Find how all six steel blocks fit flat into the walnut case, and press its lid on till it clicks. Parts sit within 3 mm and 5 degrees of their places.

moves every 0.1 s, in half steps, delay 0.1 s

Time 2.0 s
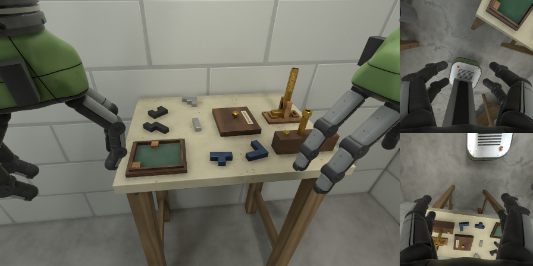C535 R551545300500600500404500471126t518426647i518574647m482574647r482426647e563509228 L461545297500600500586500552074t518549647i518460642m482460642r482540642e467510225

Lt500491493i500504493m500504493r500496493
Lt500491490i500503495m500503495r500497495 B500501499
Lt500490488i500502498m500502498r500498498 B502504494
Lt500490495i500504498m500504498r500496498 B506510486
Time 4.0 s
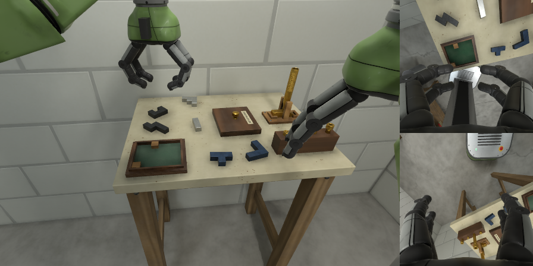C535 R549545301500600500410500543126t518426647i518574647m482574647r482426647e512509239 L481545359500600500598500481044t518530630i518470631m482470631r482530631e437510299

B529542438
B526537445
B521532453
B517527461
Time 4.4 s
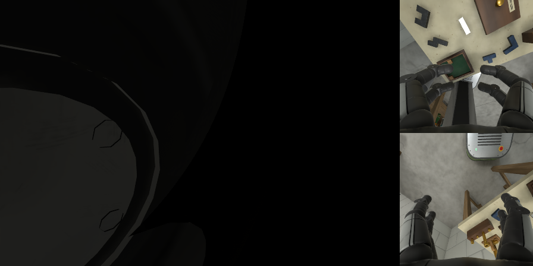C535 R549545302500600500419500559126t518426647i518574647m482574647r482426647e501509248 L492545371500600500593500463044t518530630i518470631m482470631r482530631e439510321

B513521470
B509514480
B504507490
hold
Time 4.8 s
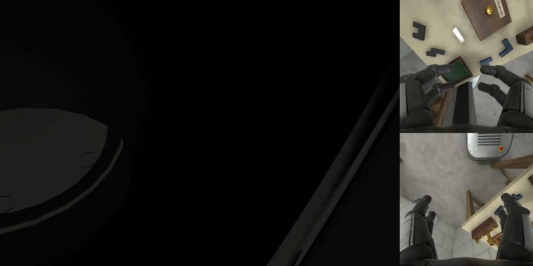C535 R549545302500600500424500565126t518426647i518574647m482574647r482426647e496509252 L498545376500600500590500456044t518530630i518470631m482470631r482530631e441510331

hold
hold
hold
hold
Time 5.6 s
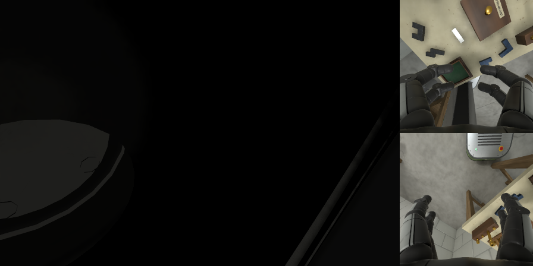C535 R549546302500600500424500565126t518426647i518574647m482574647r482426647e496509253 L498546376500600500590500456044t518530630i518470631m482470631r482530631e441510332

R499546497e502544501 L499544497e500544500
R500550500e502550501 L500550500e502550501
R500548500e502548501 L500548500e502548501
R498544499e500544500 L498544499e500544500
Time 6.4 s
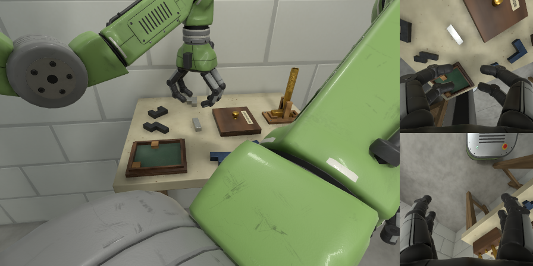C535 R549565302500600500424500565126t518426647i518574647m482574647r482426647e495527253 L498565375500600500590500456044t518530630i518470631m482470631r482530631e441528332

R500522500e502528504 L500522500e502526504
Re502512501
hold
hold
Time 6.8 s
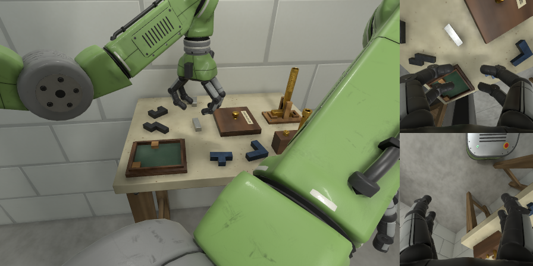C535 R549569302500600500424500565126t518426647i518574647m482574647r482426647e496533253 L498569375500600500590500456044t518530630i518470631m482470631r482530631e441534332

Re501502503 Le501502503
R498500499
L502502497
L513506494
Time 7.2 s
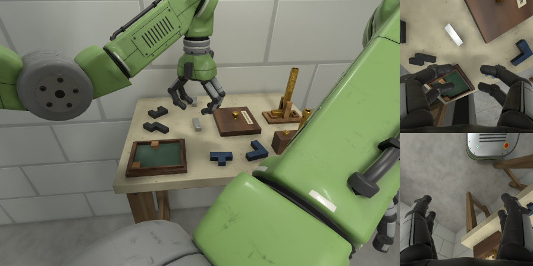C535 R549570302500600500424500565126t518426647i518574647m482574647r482426647e496533253 L498569375500600500590500456044t518530630i518470631m482470631r482530631e441534332

Re500502500 L529512487499500497500e513502501
L549522481496500491500e518506502
L567532476494498487500
L580540470493498484500
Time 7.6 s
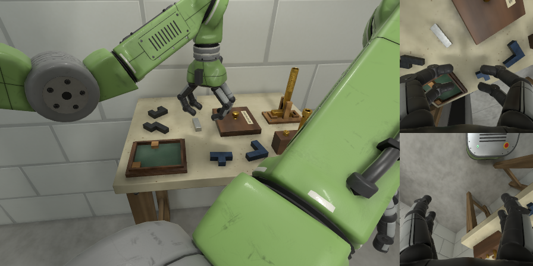C535 R549570302500600500424500565126t518426647i518574647m482574647r482426647e496534253 L507573372503600498590496456044t518530630i518470631m482470631r482530631e444535332

L588540468493498481500
L592542466493498481500
L589538466493498484500
L577534470
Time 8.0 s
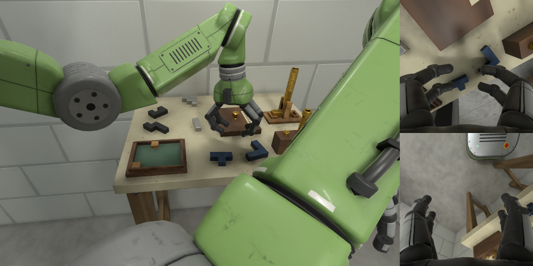C535 R549570302500600500424500565126t518426647i518574647m482574647r482426647e496534253 L526583366514599492589484458044t518530630i518470631m482470631r482530631e451540333

L559530478
L537526486
L520520491
hold
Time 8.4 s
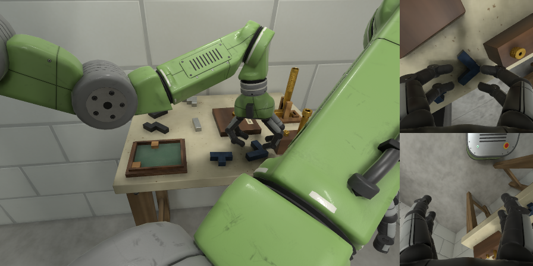C535 R549570302500600500424500565126t518426647i518574647m482574647r482426647e496534253 L538589361516598491589482458043t518529630i518470631m482470631r482530631e459539333

hold
L498498499501500498500t500501501
Lt500501501
hold
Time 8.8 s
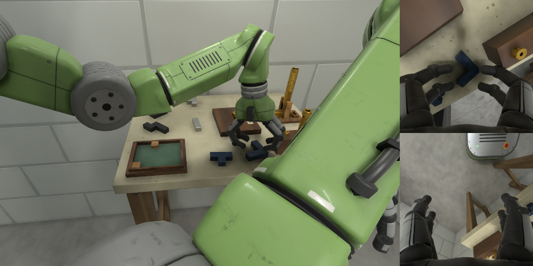C535 R549570302500600500424500565126t518426647i518574647m482574647r482426647e496534253 L538590361517598492589481458043t518529630i518470631m482470631r482530631e459540333

hold
L499510502498500496500t500502500
L498518503497500493500
L498522503
L499520502
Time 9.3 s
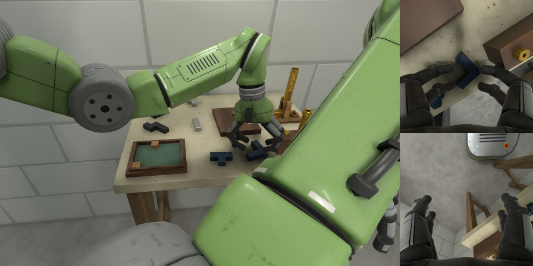C535 R549570301500600500424500565126t518426647i518574647m482574647r482426647e496534253 L538591361520598491588478458043t518529631i518470631m482470631r482530631e457541333

L500516500
L501510498500500500500
hold
hold
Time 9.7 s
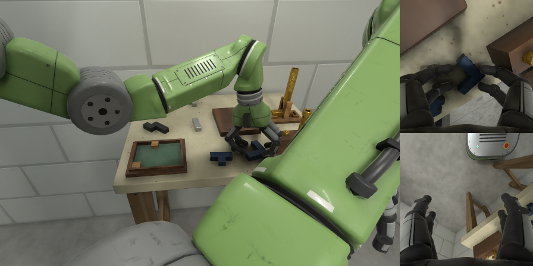C535 R549570302500600500424500565126t518426647i518574647m482574647r482426647e496534253 L538594362521597491588477458044t518530631i518470631m482470631r482530631e457542333

hold
L501502498501500506500
L501502498503500507500
L501502498503500507500
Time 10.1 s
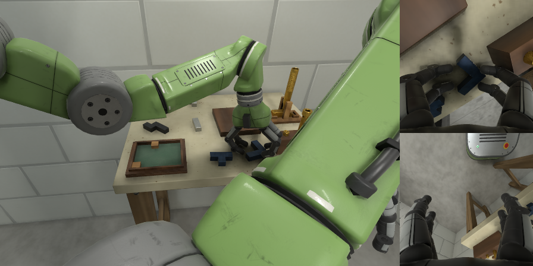C535 R549569302500600500424500565126t518426647i518574647m482574647r482426647e496534253 L538595362520597491588478458044t518530631i518470631m482470631r482530631e457542333

hold
hold
Lt500500501i500503500m500503500r500497500
Lt500499500i500505500m500505500r500495500
Li500505500m500505500r500495500
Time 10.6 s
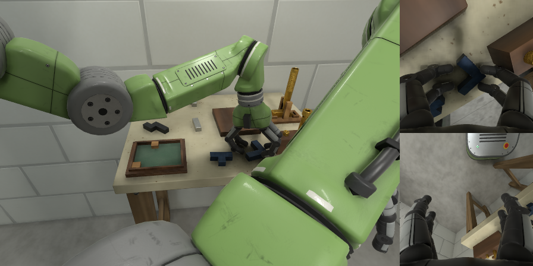C535 R549570302500600500424500565126t518426647i518574647m482574647r482426647e496534253 L538595362520598492588479458042t518529631i518471631m482471631r482529631e457542333

Li500505500m500505500r500498500
Lt500501500i500505500m500505500r500501500
Li500505500m500505500
Li500505500m500505500
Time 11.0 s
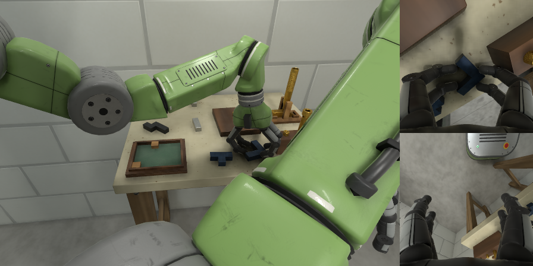C535 R549570302500600500424500565126t518426647i518574647m482574647r482426647e496534253 L538595362519598492588479458034t518528630i518478631m482478631r482527631e457541333

Li500505500m500505500
Li500505500m500505500
Lt500497500i500502499m500502499r500497499
Lt500493498i500505497m500505497r500492497
Lt500490497i500509495m500509495r500488496
Lt500490496i500512494m500512494r500487495
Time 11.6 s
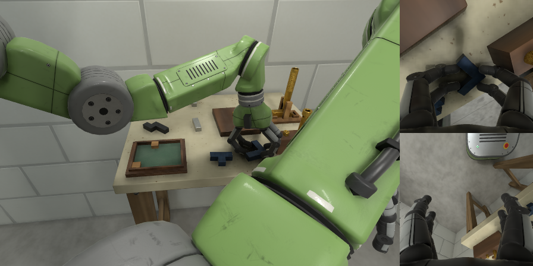C535 R549570302500600500424500565126t518426647i518574647m482574647r482426647e496534253 L538595362519598492588479458031t518527631i518481631m482481631r482527631e457541333

L501500498498498503500
L500496500
L497484501498498503500m500513493
L490470501501492503500
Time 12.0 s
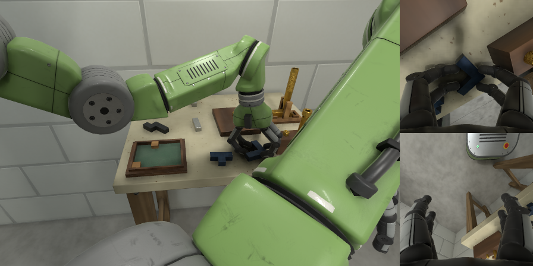C535 R549570302500600500424500565126t518426647i518574647m482574647r482426647e496534253 L538595361518598491589480459030t518527631i518481631m482480631r482526631e458541333

L468458502500478500500
L442456499500464500500
L420466500500452500500
L409480502499442502500
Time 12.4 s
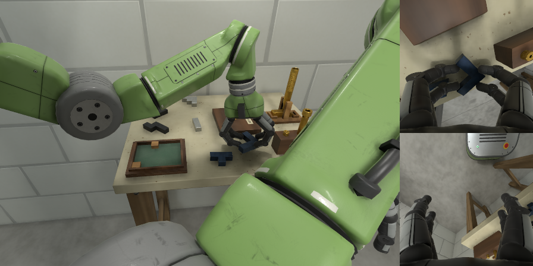C535 R549570302500600500424500565126t518426647i518574647m482574647r482426647e496534253 L530586362520598495595479477030t519527631i518481631m482480631r482526631e452543331

L404490504499438502500
L405496502501438503500
L405500502501438503500
L405500502499438502500
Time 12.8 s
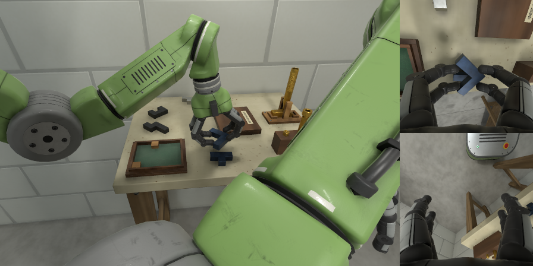C535 R549570302500600500424500565126t518426647i518574647m482574647r482426647e496534253 L510585363520598504596479521030t519527631i518481631m482480631r482526631e436549324

L405500502500438500500
L405502502502438501500
L415504501501444503500
L428508502499454502500
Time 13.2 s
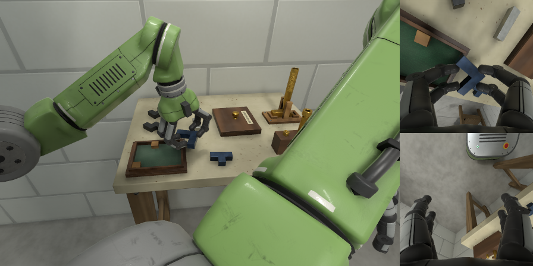C535 R549570302500600500424500565126t518426647i518574647m482574647r482426647e496534253 L490585363517598513577479560030t519527631i518481631m482480631r482526631e421552316

L450514502499468502500
L469518500500480500500
L487510499502490501500
hold
